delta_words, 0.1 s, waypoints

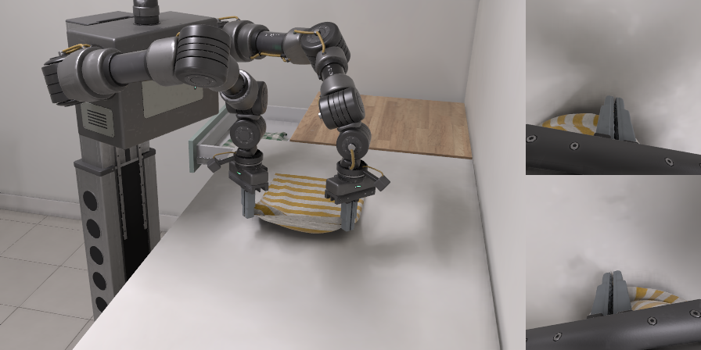R -28 697 1337, 0 100 -3, -52 2 86, 3. L 206 697 1278, 0 100 -2, -85 -1 -52, 2. Base. Camera 1596, 0 41 91, 100 -1 0

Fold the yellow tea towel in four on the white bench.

R right 5 up 54 away 3 tipaway 1 cw 1 open 1 L right 8 up 54 away 11 tipaway 1 cw 1 close 2 B500500500
